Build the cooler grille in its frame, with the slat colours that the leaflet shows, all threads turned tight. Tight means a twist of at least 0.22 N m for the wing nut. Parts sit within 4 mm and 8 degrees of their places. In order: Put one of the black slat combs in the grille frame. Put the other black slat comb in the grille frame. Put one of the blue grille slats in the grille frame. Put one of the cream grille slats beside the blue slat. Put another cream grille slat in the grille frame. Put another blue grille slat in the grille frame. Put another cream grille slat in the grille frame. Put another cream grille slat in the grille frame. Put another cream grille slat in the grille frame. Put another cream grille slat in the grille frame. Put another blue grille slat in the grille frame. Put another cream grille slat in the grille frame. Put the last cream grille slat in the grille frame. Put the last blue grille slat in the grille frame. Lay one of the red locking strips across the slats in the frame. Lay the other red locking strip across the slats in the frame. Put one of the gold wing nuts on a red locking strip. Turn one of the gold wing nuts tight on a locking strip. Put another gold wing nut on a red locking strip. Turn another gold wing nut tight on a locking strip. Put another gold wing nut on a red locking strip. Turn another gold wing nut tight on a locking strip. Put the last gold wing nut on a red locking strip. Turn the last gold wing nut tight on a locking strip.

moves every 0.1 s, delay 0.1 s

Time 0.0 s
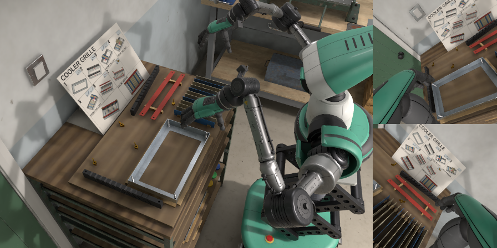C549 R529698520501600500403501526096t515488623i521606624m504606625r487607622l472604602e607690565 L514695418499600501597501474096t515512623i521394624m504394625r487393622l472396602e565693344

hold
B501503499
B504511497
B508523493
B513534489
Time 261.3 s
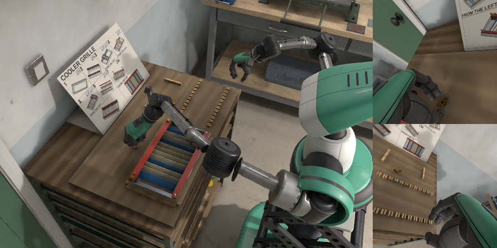C549 R555725507501600500428501569022t515528625i524565625m506565625r490540566l478539560e641704533 L452756449500600501592499538022t515472625i523435625m506435625r490460566l478461559e526701389

hold
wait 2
L499499499
L498499498
L499500499
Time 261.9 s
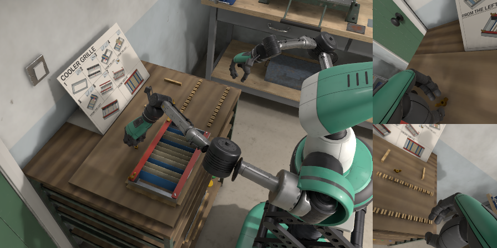C549 R555725507501600500428501569022t515528625i524565625m506565625r490540566l478539560e641704533 L452756449500600501592500538022t515472625i523435625m506435625r490460566l478461559e526701389

hold
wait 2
L500501499
L499502499500499500500
L498506498
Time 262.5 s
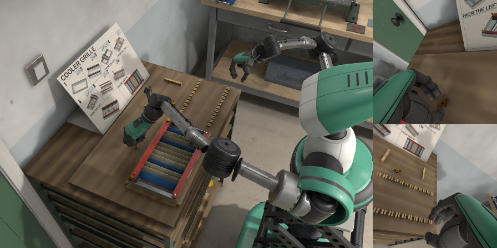C549 R555725507501600500428501569022t515528625i524565625m506565625r490540566l478539560e641704533 L451757448500600501592500538022t515472625i523435625m506435625r490460566l478461559e526701389

L498509499500498500500
L498511499
L499511500
L500509500
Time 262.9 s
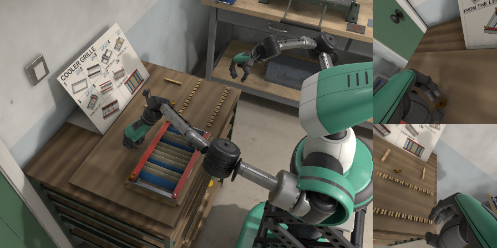C549 R555725507501600500428501569022t515528625i524565625m506565625r490540566l478539560e641704533 L451761448500600501592500540022t515472625i523435625m506435625r490460566l478461559e526704390

L500506500
L500503499
hold
hold
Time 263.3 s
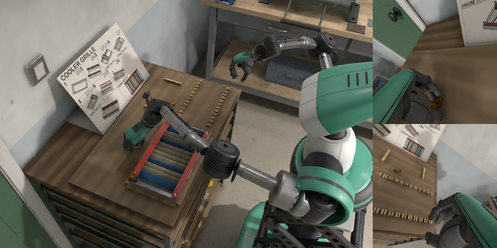C549 R555725507501600500428501569022t515528625i524565625m506565625r490540566l478539560e641704533 L451763448500600501592500540022t515472625i523435625m506435625r490460566l478461559e526705390

hold
Lt500495500i500505500m500505500
hold
Lt500495500i500505500m500506500
Lt500495500i500505500m500506500
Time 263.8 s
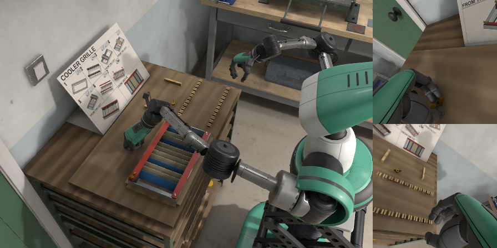C549 R555725507501600500428501569022t515528625i524565625m506565625r490540566l478539560e641704533 L451763448500600501592500540015t515468625i523438626m506439626r490460566l478461559e526705390

Lt500495500i500505500m500506500
Lt500497500i500506500m500506500
Lt500496499i500502499m500502499
Lt500491497i499503498m500502498r500499498l501500498
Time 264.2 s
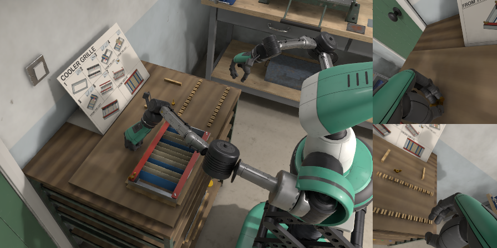C549 R555725507501600500428501569022t515528625i524565625m506565625r490540566l478539560e641704533 L451763448500600501592500540007t515466625i524443626m506445627r490460566l478461559e526705390

Lt501488496i499503498m500503497r500500497
Lt501490497r500500497l501500497
Li499506498m500505498r500500497
Li499507498r500500497l500500498
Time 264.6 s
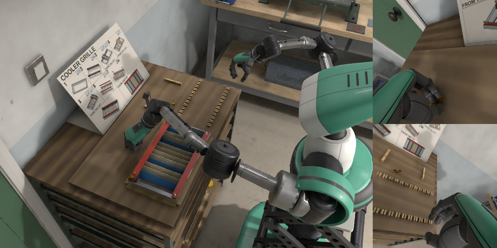C549 R555725507501600500428501569022t515528625i524565625m506565625r490540566l478539560e641704533 L451763448500600501592500540005t515464624i524442626m506444625r490460563l479461557e526705390

Lr500500497l500500498
hold
Lt501491497r500500497l500499498
L501497500
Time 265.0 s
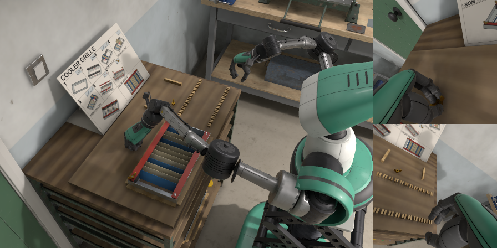C549 R555725507501600500428501569022t515528625i524565625m506565625r490540566l478539560e641704533 L451763448500600501592500540005t515464624i524443626m506445625r491460560l479460554e526705390

L501493500r500499498l500499498
L502484496500503500500
L506475490500509500500
L511471481500516500500r499499499l500499499
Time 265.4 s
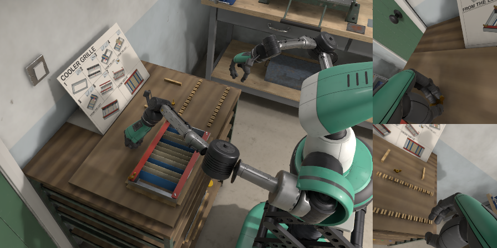C549 R555725507501600499428501569022t515528625i524565625m506565625r490540566l478539560e641704533 L451759447500600501593500537005t516464624i524443626m506445625r491459557l479459552e525703388

L517475473500524500500e491467437
L522483466500530500500
L525490462500534499500r500499499
L526495462500535499500
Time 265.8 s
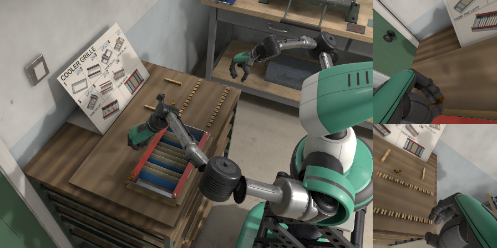C549 R555725507501600499428501569022t515528625i524565625m506565625r490540566l478539560e641704533 L460749434499600501600501496005t516464624i524443626m506445625r490458556l478458551e522690356

L526497462500536499500
L526498462500536499500
L526499461499536499500e519511440
L526498461500535500500
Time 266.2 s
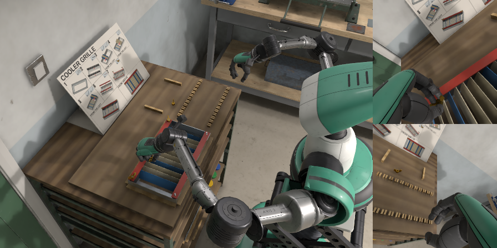C549 R555725507501600499428501569022t515528625i524565625m506565625r490540566l478539560e641704533 L469749420499600501589501454005t516464624i524443626m506445625r490458556l478458551e526692334

L526498461500535499500
L525498461500536499500
L525499462500536499500
L524499462500535499500
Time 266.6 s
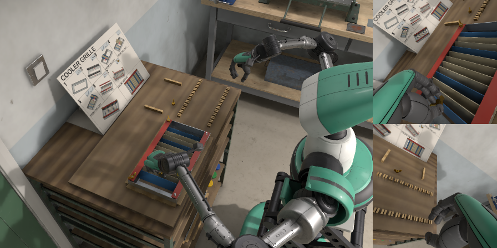C549 R555724507501600499428501569022t515528625i524565625m506565625r490540566l478539560e641704533 L480748405498600500556501417005t516464624i524443626m506445625r490458556l478458551e536699314

L524498463500534499500
L520498468500530499500
L515499477499522499500
R500500500 L508500486499513499500
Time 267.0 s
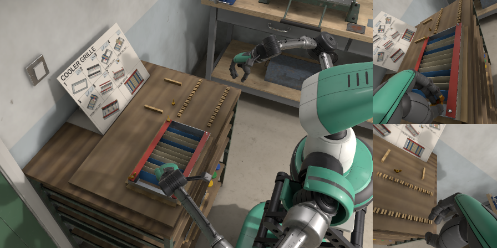C549 R555724507501600499428501569022t515528625i524565625m506565625r490540566l478539560e641704533 L489747391498600501515501401005t516464624i524443626m506445625r490458556l478458551e544706303

L503500494
L500500499500502499500
L500500500
hold
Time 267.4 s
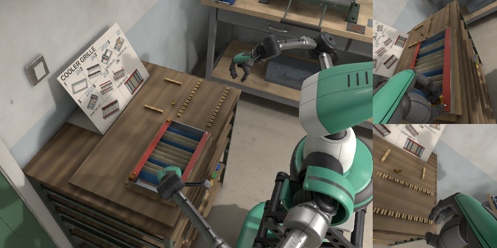C549 R555725507501600500428501569022t515528625i524565625m506565625r490540566l478539560e641704533 L491747389499600500507501400005t516464624i524443626m506445625r490458556l478458551e545707302

hold
L500502499
L500504499
L500506499
L500506499
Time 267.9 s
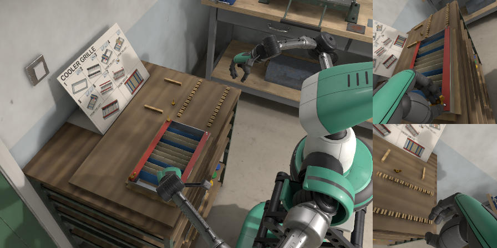C549 R555725507501600500428501569022t515528625i524565625m506565625r490540566l478539560e641704533 L491748389499600500507500400005t516464624i524443626m506445625r490458556l478458551e545707302

L500506500
L500505500
L500504501
L499503501
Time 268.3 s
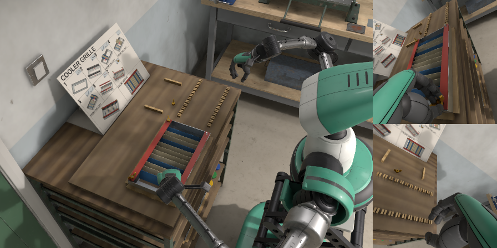C549 R555725507501600500428501569022t515528625i524565625m506565625r490540566l478539560e641704533 L491751388499600500507500400005t516464624i524443626m506445625r490458556l478458551e545708302

L500503501
L500503500
hold
hold
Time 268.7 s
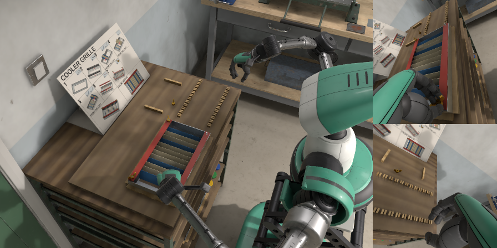C549 R555725507501600500428501569022t515528625i524565625m506565625r490540566l478539560e641704533 L490752389499600500507500400005t516464624i524443626m506445625r490458556l478458551e545708302

L501500500
hold
hold
hold
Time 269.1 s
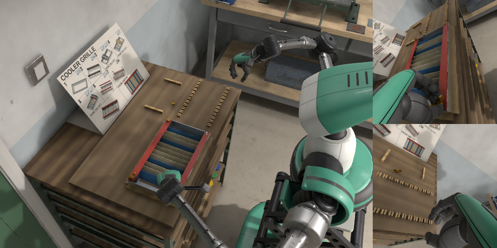C549 R555725507501600500428501569022t515528625i524565625m506565625r490540566l478539560e641704533 L490752389499600500507500400005t516464624i524443626m506445625r490458556l478458551e545708302

Lt501495499i499504499m500502500
L501501499t501500500i500501500m500501500
L501500499t500501500i500499500m500499500
L503499498t500502500i500498500m500499499
L504498498i500498499m500498499
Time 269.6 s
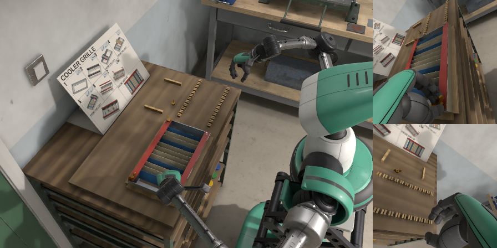C549 R555725507501600499428501569022t515528625i524565625m506565625r490540566l478539560e641704533 L490752389499600500507501400007t516465625i525442626m506444626r490458556l478458551e545708302

L506497498t500503500i500497500m500498500
L510496496t500508500i500492500m500491499r500500503l500501501
L515497493t499510499i499488499m500487498r500501504l501503503
L515498487t499508500i499492500m500489498r500502507l501502505
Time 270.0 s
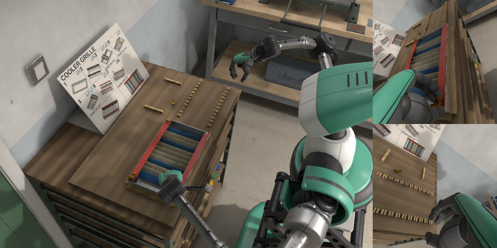C549 R555725507501600499428501569022t515528625i524565625m506565625r490540566l478539560e641704533 L493751388499600500507500400021t516471625i524435626m506434626r490458558l478459552e548709300

L511498481i499497500m500495500
L504498478m500501500r500500504l500500502
L499496479500499499500i500501500m500507500r500500502l500500502
L493491489500498499500m500509499r500500502
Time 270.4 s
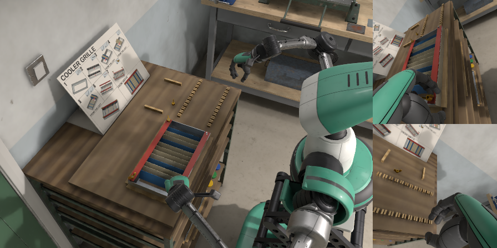C549 R555725507501600499428501569022t515528625i524565625m506565625r490540566l478539560e641704533 L497751381499600500507501400036t515477625i523429625m506422626r490460564l479461556e553711296

L489487501500497500500m500509499l500500502
L483489513500494500500r500500501
L479495519499491500500m499500500l500500501
L479503518499490500500m500498500e484490512
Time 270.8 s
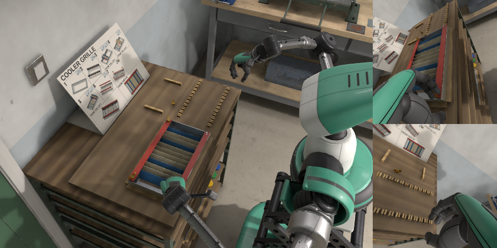C549 R555724507501600500428501569022t515528625i524565625m506565625r490540566l478539560e641704533 L493747380500600501512501401031t515477625i524430626m507432625r490460566l478461559e551710297

L484509512500490500500e490494508
L496512506501490501500m500498500e500500500
L510514503500490501500e507506493
L523506503500493501500e513507489
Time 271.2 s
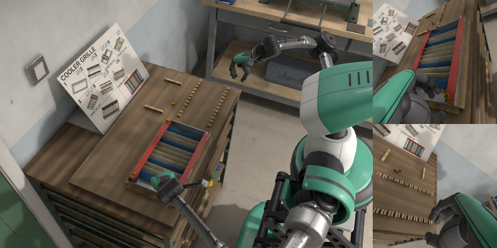C549 R555725507502600499428501569022t515528625i524565625m506565625r490540566l478539560e641704532 L487750386500600500528500404032t515477625i524430626m506430625r490460566l478461559e548708300

L531501502
L529498496
L521498487
L511497481500501499500m500503500
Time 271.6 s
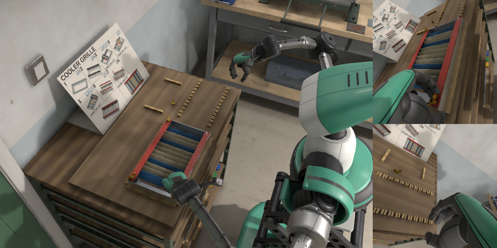C549 R555725507501600499428501569022t515528625i524565625m506565625r490540566l478539560e641704533 L496751386499600500532501405034t515477625i524429626m506426626r490460566l478461559e553711296

L502496480m501506499
L494491488500499499500m500507499
L487487499500497500500m500506499
L480489509500494500500
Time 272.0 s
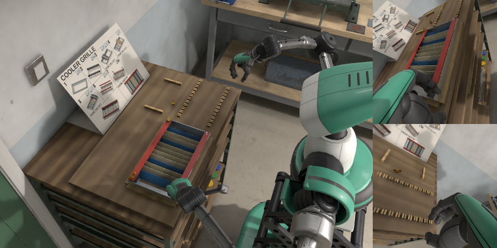C549 R555724507501600500428501569022t515528625i524565625m506565625r490540566l478539560e641704533 L498749380500600500532500405032t515477625i524430626m507430625r490460566l478461559e558713293

L476495514500491500500m500499500
L476503512500490500500m500498500
L482510507500490500500
L495513504500490501500m500499500
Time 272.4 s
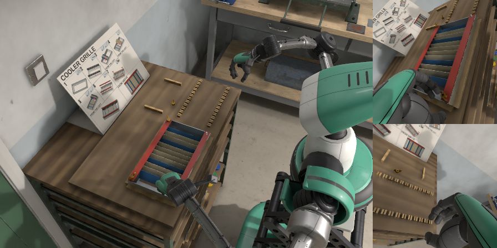C549 R555725507501600500428501569022t515528625i524565625m506565625r490540566l478539560e641704533 L489747384500600500542500409032t515477625i524430626m507431625r490460566l478461559e551709298

L509512505500490501500
L522506508
L530501510500498500500
L529499504
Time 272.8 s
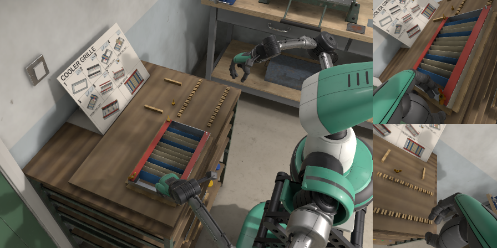C549 R555725507501600500428501569022t515528625i524565625m506565625r490540566l478539560e641704533 L491751386499600501553501415032t515477625i523430626m507430625r490460566l478461559e552710297

L524499493
L515498484
L507496480m500505499
L497490487500498500500m499506499
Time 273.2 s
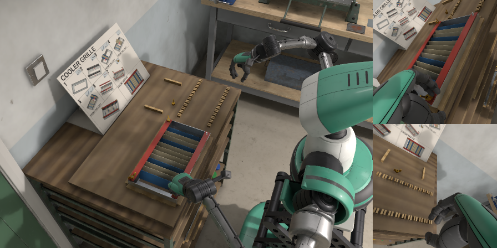C549 R555725507501600499428501569022t515528625i524565625m506565625r490540566l478539560e641704533 L500751385499600500553501415034t515477625i524430626m507426626r490460566l478461559e558713294

L488487496500496500500m499505499
L478489505500494499500
L473495508500492499500m500499500
L474504505500490500500
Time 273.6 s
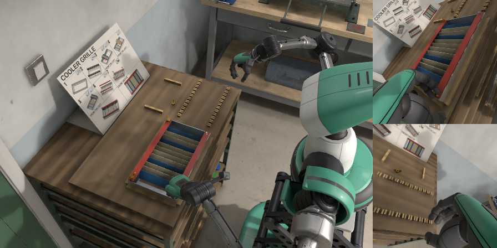C549 R555724507501600500428501569022t515528625i524565625m506565625r490540566l478539560e641704533 L496747382499600501557501418031t515477625i524430626m506432625r490460566l478461559e557712294

L480510502500490501500
L494512503500490501500m500499500
L505512506500490501500
L507507506
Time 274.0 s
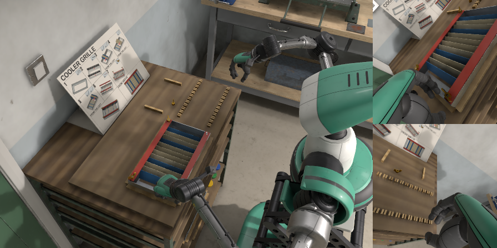C549 R555725507501600500428501569022t515528625i524565625m506565625r490540566l478539560e641704533 L489751384500600501570501428032t515477625i523430626m506430625r490460566l478461559e553711297

L504503503500498500500
L502500501
hold
hold
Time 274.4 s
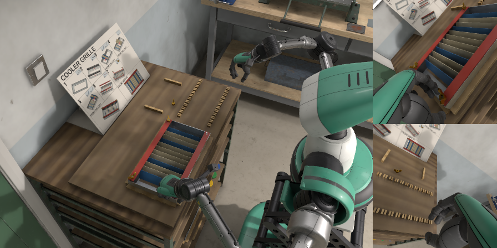C549 R555725507501600500428501569022t515528625i524565625m506565625r490540566l478539560e641704533 L490752385499600501572501431032t515477625i523430625m506430625r490460566l478461559e553711297

L512499509i501500500
L523498515
L528498511i501500500
L525498499
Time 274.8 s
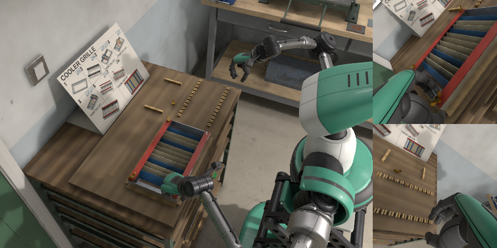C549 R555725507502600500428501569022t515528625i524565625m506565625r490540566l478539560e641704533 L494752388499600501572501431033t515477625i524428626m506429625r490460566l478461559e552711297

L518498488
L511496482m501505499
L500491486500499500500m500506499
L490487494499497500500m500507499
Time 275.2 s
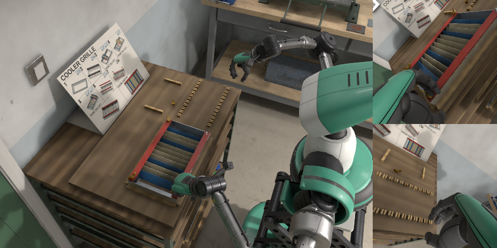C549 R555725507501600499428501569022t515528625i524565625m506565625r490540566l478539560e641704533 L502751386499600501572501431034t515477625i524429626m507426626r490460566l478461559e558713293

L478489499499494499500m499504499
L471495501500491499500m499500500
L473504499500490500500m500498500
L480510498500490501500
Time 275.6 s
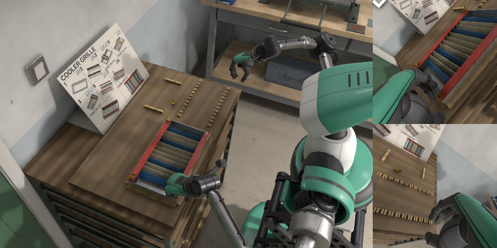C549 R555725507501600500428501569022t515528625i524565625m506565625r490540566l478539560e641704533 L493747384500600500579500438031t515477625i524429626m506432625r490460566l478461559e554711296

L493512501500490501500m500498500
L505511509500490501500
L516506518500494500500
L521501522500497500500
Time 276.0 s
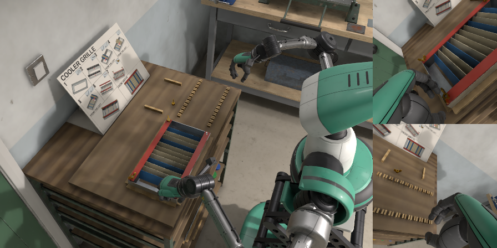C549 R555725507501600500428501569022t515528625i524565625m506565625r490540566l478539560e641704533 L490751385499600500586501448032t515477625i524429626m506430625r490460566l478461559e552711297

L524499516
L524498505
L521498492m501503500
L516496485m501506499
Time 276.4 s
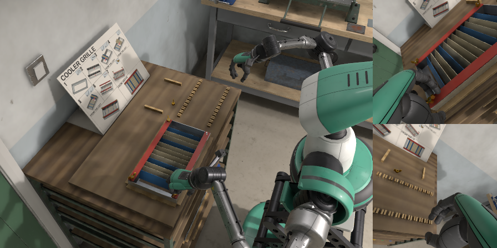C549 R555725507502600499428501569022t515528625i524565625m506565625r490540566l478539560e641704533 L500751391499600500587501451035t515477625i524429626m506425626r490460566l478461559e552711297

L504491487500499500500m500507499
L491486492500497500500m499507499
L479489494500494499500m499503499
L473496494500492499500m500500499
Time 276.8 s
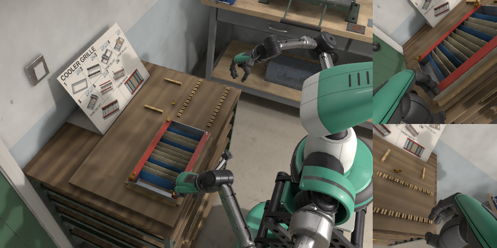C549 R555724507501600500428501569022t515528625i524565625m506565625r490540566l478539560e641704533 L500747386499600500588501453031t515477625i524429626m506432625r490460566l478461559e554711296

L475504492500490500500m500498500
L481509492500490501500
L493512499500490501500m500498501
L503512510500490500500
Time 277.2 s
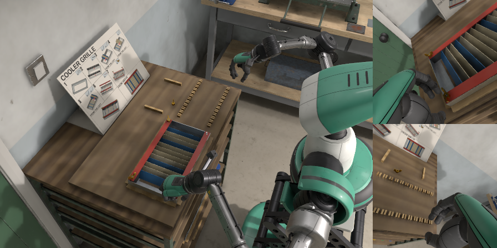C549 R555725507501600500428501569022t515528625i524565625m506565625r490540566l478539560e641704533 L491749383500600501593501464032t515477625i524429626m506431625r490460566l478461559e551710297

L511507521e482492513
L514500527
L519498521
L523499510499500500500
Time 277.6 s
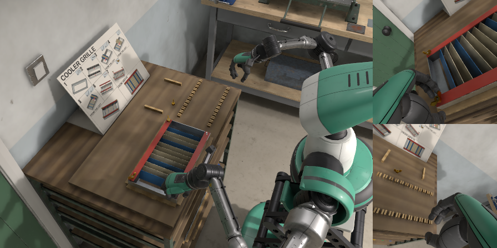C549 R555725507501600500428501569022t515528625i524565625m506565625r490540566l478539560e641704532 L494752390500600501596501473033t515477625i524428626m506430626r490460566l478461559e546708302

L523498497
L519495490500500500500m500506499
L507490488501499500500m500507498
L494487490500497500500m500507498
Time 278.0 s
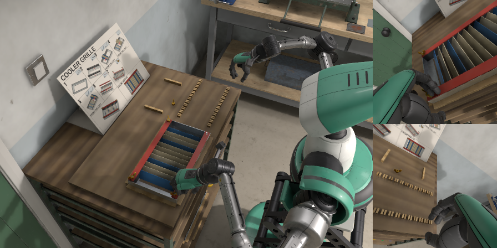C549 R555725507502600499428501569022t515528625i524565625m506565625r490540566l478539560e641704533 L502751391499600500596501473035t515477625i524429626m507425627r490460566l478461559e547708301

L481489489500494500500
L475495488500491499500m499500500
L476503486500490500500m500498501
L483510488500490500500
